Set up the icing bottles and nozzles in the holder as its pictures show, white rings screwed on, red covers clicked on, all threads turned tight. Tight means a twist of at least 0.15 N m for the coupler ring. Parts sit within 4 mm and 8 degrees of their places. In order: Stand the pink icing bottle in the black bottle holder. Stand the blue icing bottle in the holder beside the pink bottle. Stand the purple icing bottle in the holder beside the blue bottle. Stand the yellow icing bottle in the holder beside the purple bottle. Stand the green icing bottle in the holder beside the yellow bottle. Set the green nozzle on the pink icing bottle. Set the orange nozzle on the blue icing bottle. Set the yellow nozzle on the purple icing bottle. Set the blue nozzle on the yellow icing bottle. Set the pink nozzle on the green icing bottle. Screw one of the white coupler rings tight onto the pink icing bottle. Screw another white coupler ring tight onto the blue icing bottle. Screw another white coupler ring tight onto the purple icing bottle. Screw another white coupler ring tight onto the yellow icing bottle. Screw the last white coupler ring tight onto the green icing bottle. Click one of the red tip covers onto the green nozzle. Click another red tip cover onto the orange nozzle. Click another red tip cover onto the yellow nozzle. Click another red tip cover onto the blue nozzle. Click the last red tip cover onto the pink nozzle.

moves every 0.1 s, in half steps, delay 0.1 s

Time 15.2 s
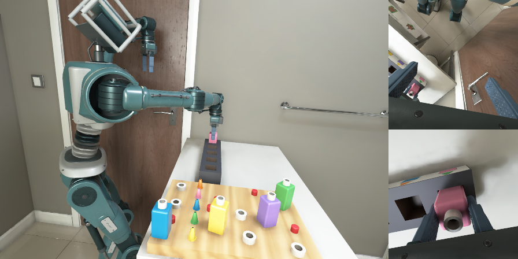C517 R534599539500600502511498599043e503537470 L443516537500600500455500589110e383472582

hold
hold
R500498500500500500514
hold
hold
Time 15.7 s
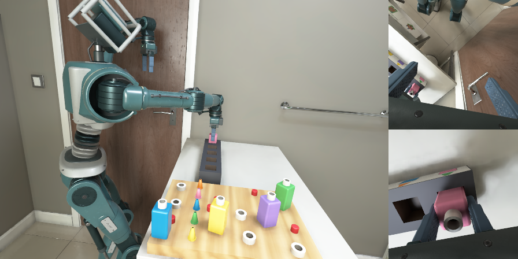C517 R534600539500600502511498599043e503537470 L443516537500600500455500589110e383472582

hold
hold
hold
R500492500
R500476500
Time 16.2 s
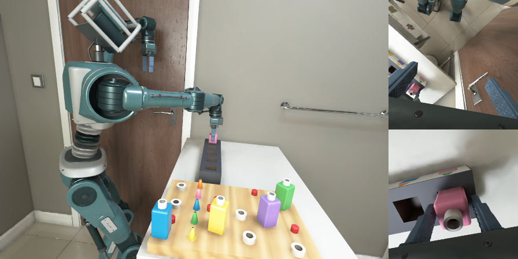C517 R534600539500600502511498599057e503537470 L443516537500600500455500589110e383472582

R499448493
R496420482500502500500
R491408461
R482418435
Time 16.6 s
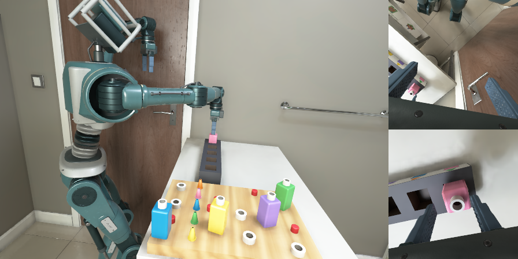C517 R533585535501600502512498599057e507529463 L443516538500600500455500589110e383472582

R476442411500500500503
R472464398500502500500
R470484392500502500500e523482381
R469496390
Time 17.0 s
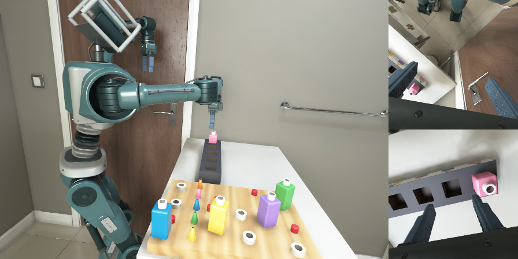C517 R527576515501600502513498599060e514523440 L443516537500600500455500589110e383472582

R470504388
R468506387
R470504388499502502500
R470504388
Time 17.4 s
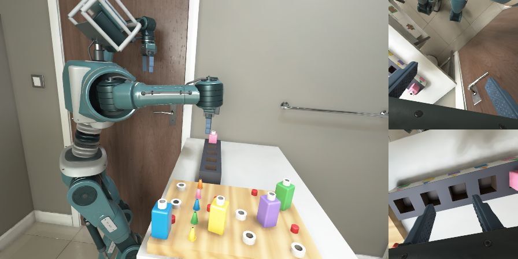C517 R521577491501600502513498599060e513523415 L443516537500600500455500589110e383471582

R468504387
R468504387
R468504387
R470506388
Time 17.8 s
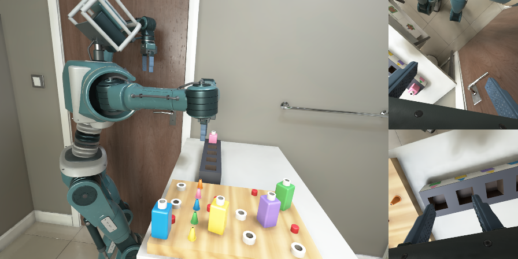C517 R514577468501600502513498599060e505525392 L443516537500600500455500589110e383471582

R468506387497502501500
R468506387
R468504387
R470504388
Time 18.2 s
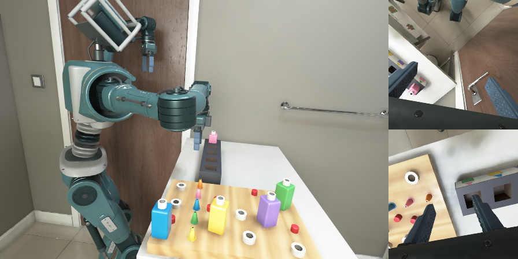C517 R508578444501600502514498599060e488529371 L443516537500600500455500589110e383471582

R469502390499502502500
R467504389
R468504387e368524446
R468502387e366530458
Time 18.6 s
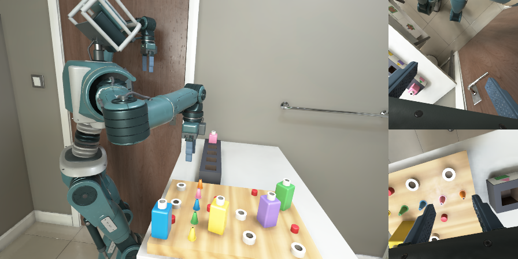C517 R502579424501600502515498599060e469531359 L443516537500600500455500589110e383471582

R467502389499502502500e370530474
R467504389
R467504389
R467506389e387492505
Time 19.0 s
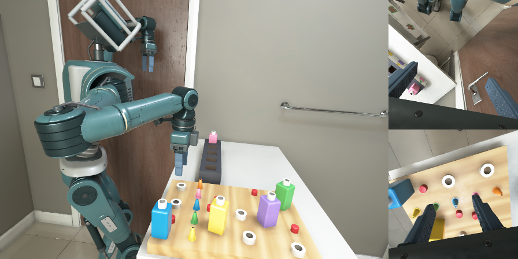C517 R496580401501600502516497599060e441537352 L443516537500600500455500589110e383471582

R469506390
R470510392
R474514410499502502500
R482518439
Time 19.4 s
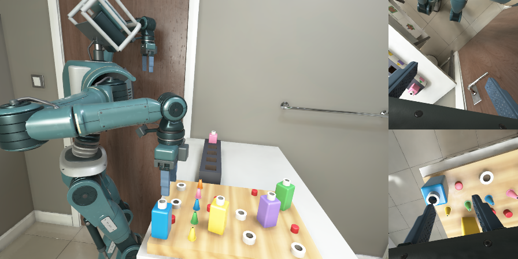C517 R489582376501600502516497599060e416536355 L442516537500600500455500589110e383471582

R491516469
R497508489
hold
hold
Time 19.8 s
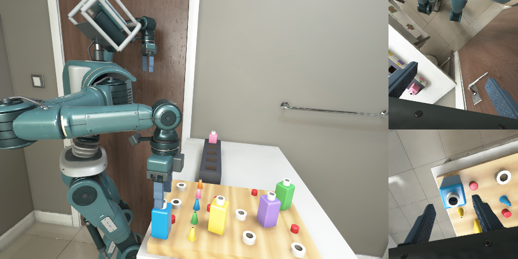C517 R488584372501600502517498599060e414536356 L443516537500600500455500589110e383471582

hold
R499514502
R499530502e493508501
R499548502e495514502
R499556502e495516502
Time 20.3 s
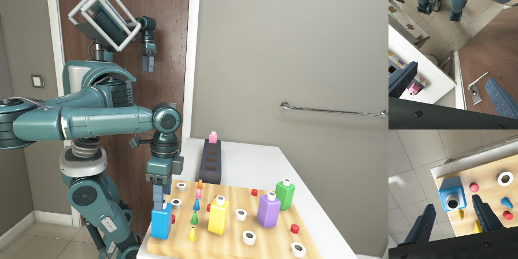C517 R487588372501600502517498599060e413537356 L443516537500600500455500589110e383472582

R500550500
R500534500
R500516500
R500504500498500499500
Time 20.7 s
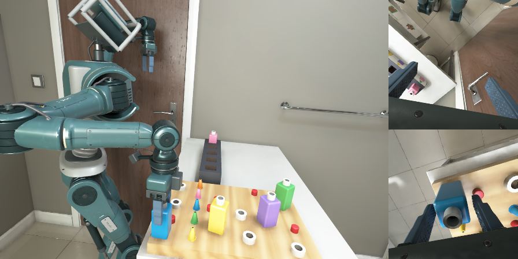C517 R487597372501600502517498599060e413538356 L443516537500600500455500589110e383471582

R500500500
R500500500500500500478
hold
hold
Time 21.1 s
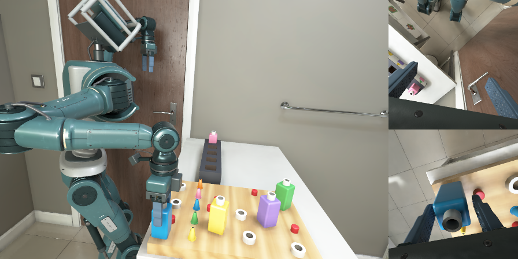C517 R487598372501600501517499599058e413538356 L443516537500600500455500589110e383471582

hold
hold
hold
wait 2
R501484503
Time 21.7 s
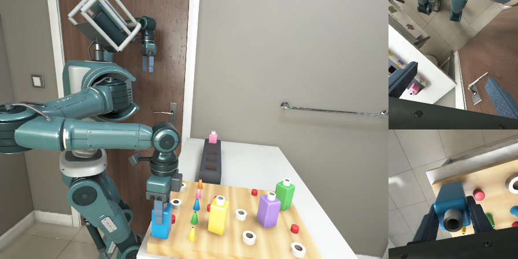C517 R487598372501600501517498599043e413538356 L443516537500600500455500589110e383471582

R503466511
R510452537
R520450566e540500487
R529460589500498500500e565504484
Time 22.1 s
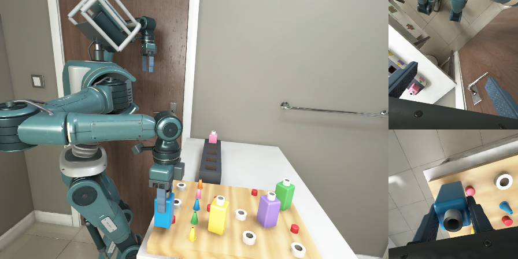C517 R489589379501600501517498599043e418537355 L442516537500600500455500589110e383471582

R534476601
R536488606501498498500
R535496608
R534498609
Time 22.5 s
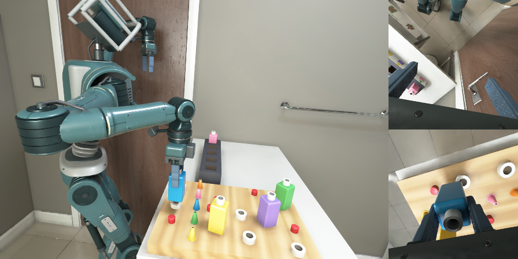C517 R495586398501600501515499599043e432536352 L443516537500600500455500589110e383471582

R534498609500498500500e630490513
R535498608e633488526
R535498608e628486539
R533498607503500499500
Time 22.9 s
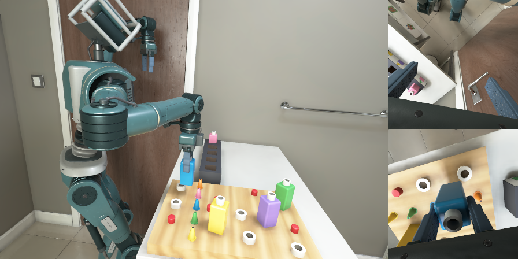C517 R502586421501600501515499599043e459533355 L443516537500600500455500589110e383471582

R533498607503498499500
R534498609
R535498608500498500500
R533498607
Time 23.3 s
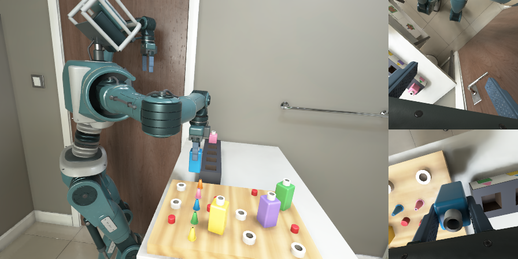C517 R510585446500600501514499599043e491529373 L443516537500600500455500589110e383471582

R533496607
R533496607503498499500
R532498609e560488598
R531498606
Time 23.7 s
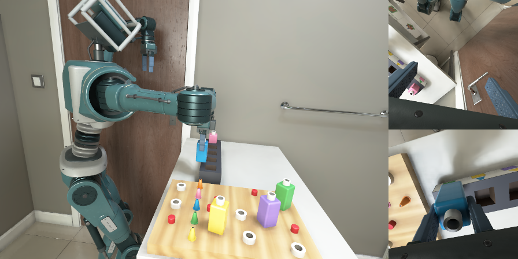C517 R516585466500600501513499599043e503527388 L443516537500600500455500589110e383471582

R533496607500498500500
R533498607
R533498607
R534498605501498498500
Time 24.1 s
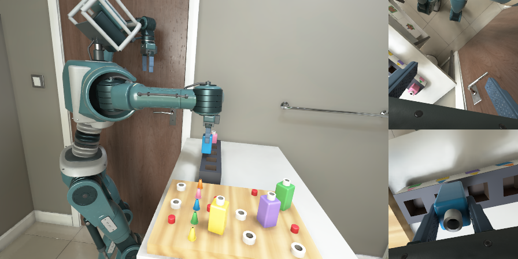C517 R523585492499600501512499599043e514526417 L443516537500600500455500589110e383471582

R532500604
R531504601501498498500
R530508594
R524512571
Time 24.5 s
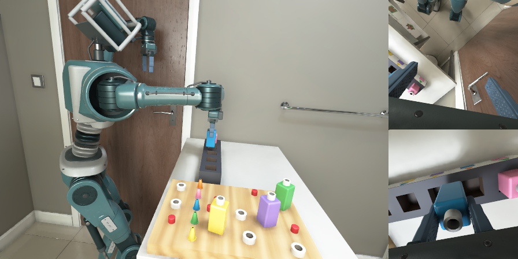C517 R529585511500600501511499599043e515527434 L443516537500600500455500589110e383471582

R515514541
R508510515500498500500
R504504505
hold
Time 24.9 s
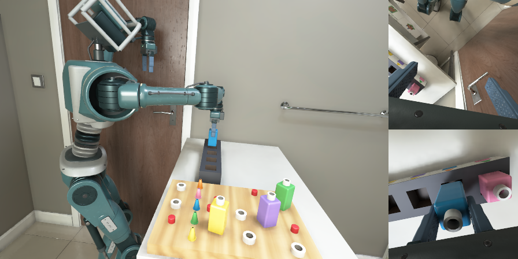C517 R531588519500600501510499599043e513529445 L443516537500600500455500589110e383471582

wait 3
R501498498
hold
R499496497
hold
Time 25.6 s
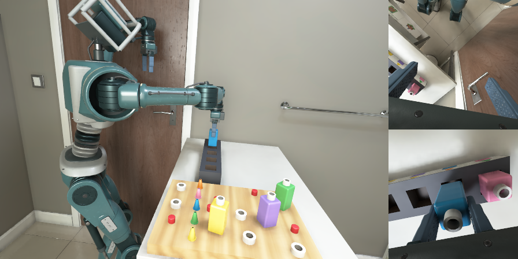C517 R531588519500600501510499599043e513529445 L443516537500600500455500589110e383471582

R500498500
hold
R501506503
R501516503
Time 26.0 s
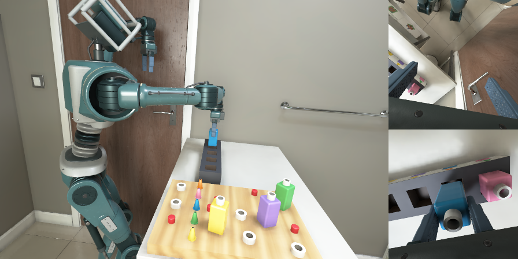C517 R531588519500600501510499599043e513529446 L443516537500600500455500589110e383471582

R501530503501502498500
R499544502
R500550500
R500544500500502500500
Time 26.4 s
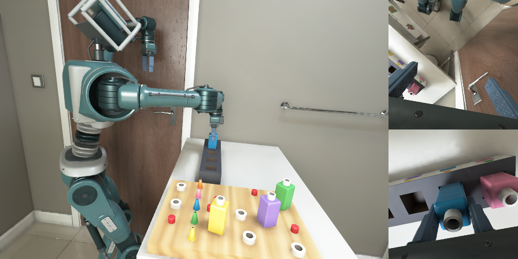C517 R531595519500600501511499599043e513532446 L443516537500600500455500589110e383471582

R500528500
hold
R500502500
hold
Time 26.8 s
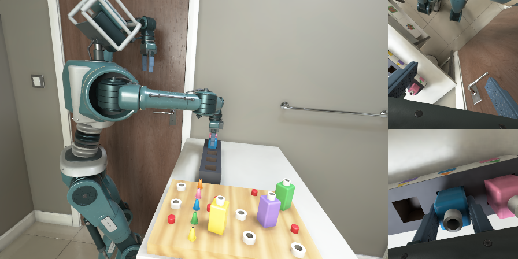C517 R532600519500600501512499599043e513535446 L443516537500600500455500589110e383471582

hold
R500500500500500500514
hold
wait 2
R500492500
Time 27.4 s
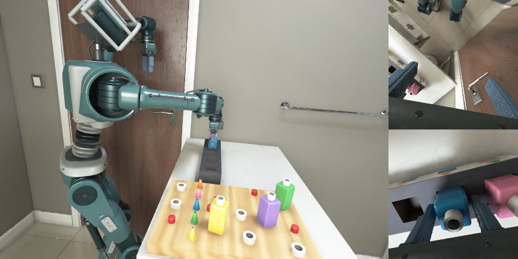C517 R532600519500600501512499599057e513535446 L443516537500600500455500589110e383471582

R500476500
R501450494500504500500
R504422484500512500500
R510412463500518500500e506446462
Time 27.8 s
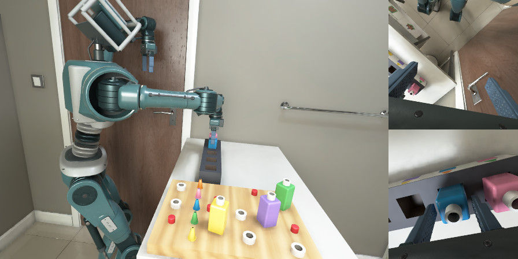C517 R532593519500600501514499599057e514530444 L443516538500600500455500589110e383471582

R515420436500524500500e506450436
R521442412500526500503e505470415
R525466398500526500500
R526486392499526502500
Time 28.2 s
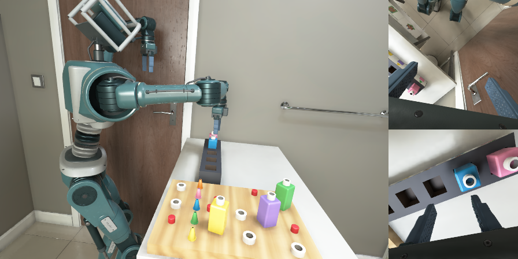C517 R535578504501600502531498595060e515523428 L442516537500600500455500589110e383471582

R525498389499526502500
R525504389500526500500
R525506389500526500500
R525508389500526500500
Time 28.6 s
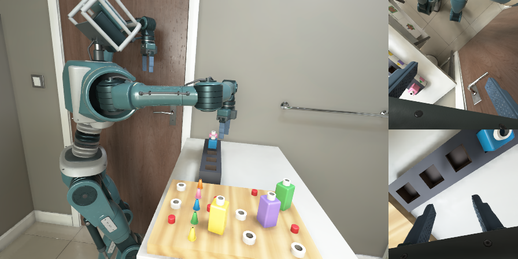C517 R540578484501600502546498589060e513524412 L443516537500600500455500589110e383471582

R525508389499526502500
R526506392499526502500
R526506392498526499500e464500430
R525506389498526499500
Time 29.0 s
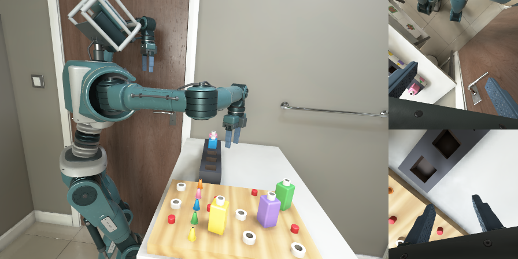C517 R547579458500600502564498577060e505526391 L443516537500600500455500589110e383471582

R525506389500526500500
R525508389499526502500
R525506389499526502500
R525506389500526500500
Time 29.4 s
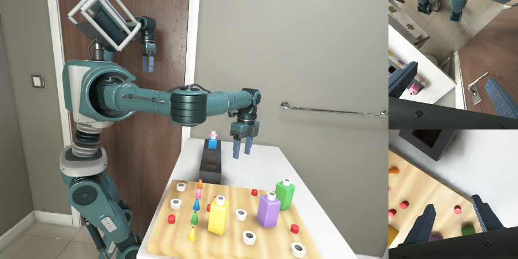C517 R552581434501600502578499563060e497527380 L443516537500600500455500589110e383471582

R524506391500526500500
R524506391498526499500
R524506391498526499500
R524506391500526500500
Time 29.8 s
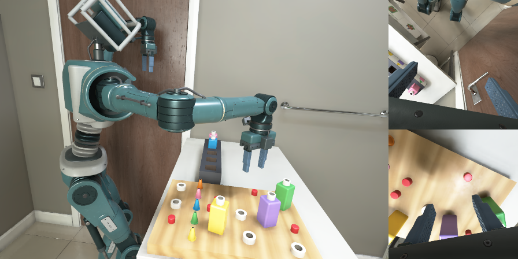C517 R557582414501600502587498549060e492528375 L443516537500600500455500589110e383471582

R525506394500526500500
R521506412500520500500
R514504438498512499500
R509502464498506499500
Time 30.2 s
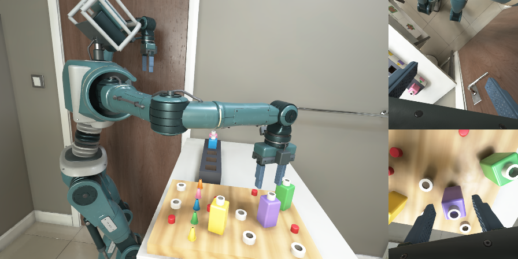C517 R562583393501600502594498533060e489529372 L443516537500600500455500589110e383471582

hold
R501500498
hold
hold
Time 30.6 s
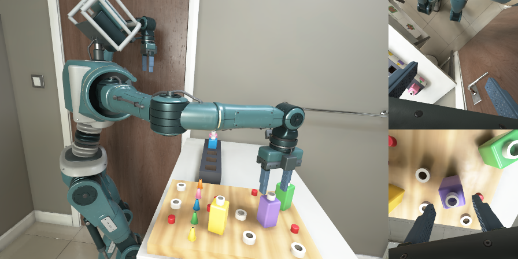C517 R563584388501600501595498531060e489529372 L443516537500600500455500589110e383471582

hold
hold
R499500502
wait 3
R500514500
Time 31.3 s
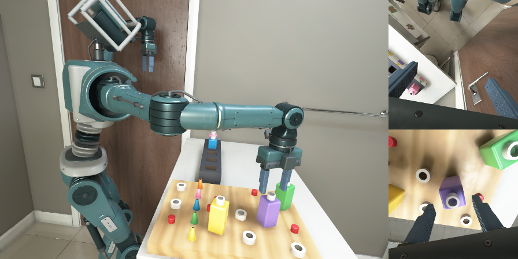C517 R563583388501600501595498531060e489529372 L443516537500600500455500589110e383471582

R500530500500502500500
R498550499
R498560499
R500550500502502501500
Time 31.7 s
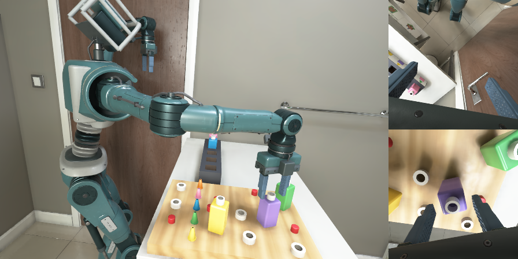C517 R563591388501600501596498530060e489531372 L443516537500600500455500589110e383471582

R502532501
R500516500500500500500
hold
hold
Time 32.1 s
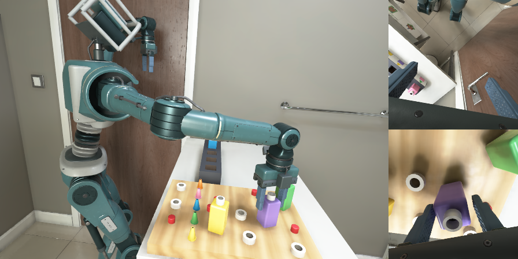C517 R563597388501600502596499529060e490532372 L443516537500600500455500589110e383471582

R500500500500500500478
hold
hold
hold
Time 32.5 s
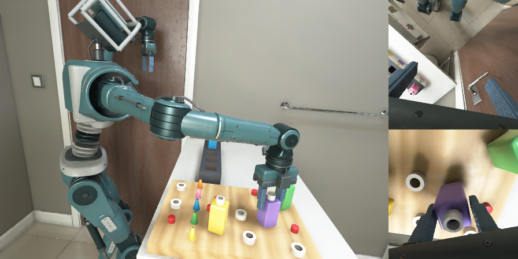C517 R563597388501600502596499529046e490532372 L443516537500600500455500589110e383471582

hold
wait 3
R500486504
R497472514
R489466544500504500500
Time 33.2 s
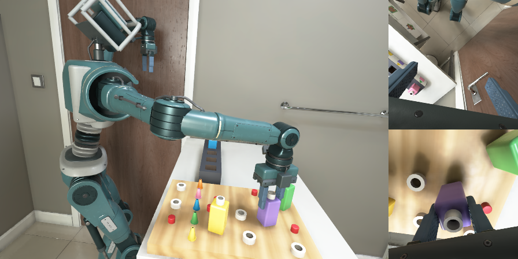C517 R563595389501600502596499529043e489532372 L443516537500600500455500589110e383471582

R479466572500508500500e498486499 Le500502500
R472474594500510500500
R470482602500510500500
R469490603500510500500
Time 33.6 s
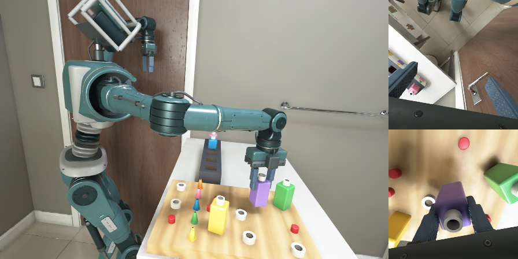C517 R558590405501600501597499524043e489530372 L443516537500600500455500589110e383471582

R472492603500512500500
R471494604500512500500
R469494603500510500500
R469494603502510501500e529490535
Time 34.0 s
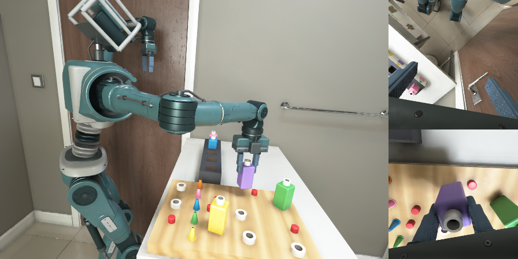C517 R551588429501600501599499515043e495529378 L443516537500600500455500589110e383471582

R469494603502512501500
R471492604500512500500
R469494605500510500500
R469494603501510498500
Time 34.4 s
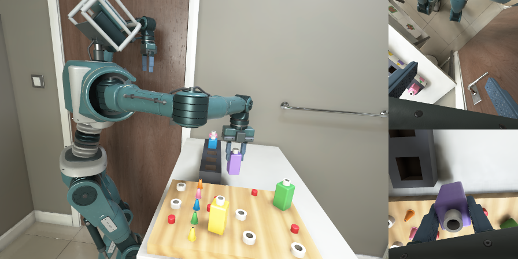C517 R544587451500600501600500507043e503528388 L443516537500600500455500589110e383471582

R469494603503512499500
R469492603502512501500e535490572
R469494603500510500500e532486577
R471494604500510500500
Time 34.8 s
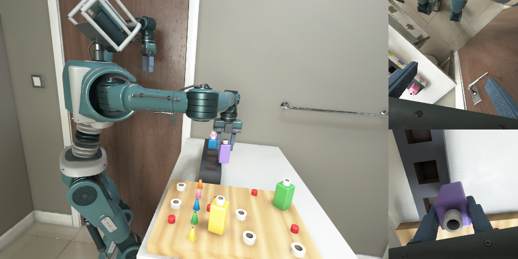C517 R537586473500600501600500499043e510526402 L443516537500600500455500589110e383472582

R469496603500510500500
R471500600502510501500
R472504594503510499500
R479510568
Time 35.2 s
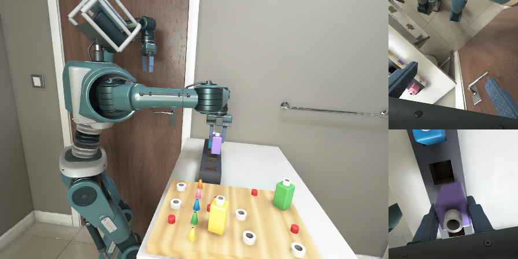C517 R531586494500600501600501491043e514526420 L443516537500600500455500589110e383472582

R488512541500504500500
R495510518
hold
hold
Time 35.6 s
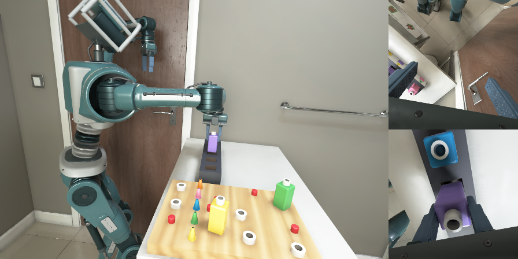C517 R529588499499600501599501489043e515527425 L443516537500600500455500589110e383472582

hold
hold
R502508501
R502522501
R502538501
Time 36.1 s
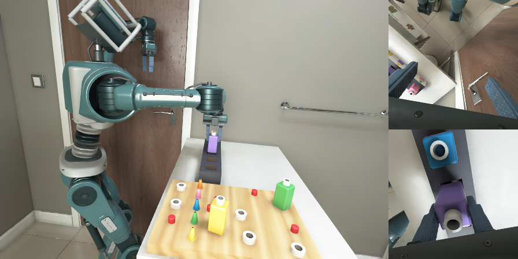C517 R529589499499600501599501489043e515527425 L443516537500600500455500589110e383472582

R501548498
R500544500
R500536500498502499500
R500518500
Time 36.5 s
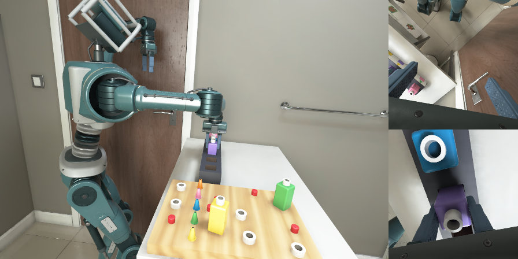C517 R530599499500600501599501489043e515532426 L443516537500600500455500589110e383472582

R498506499500500500500
R500498500
hold
R500500500500500500514
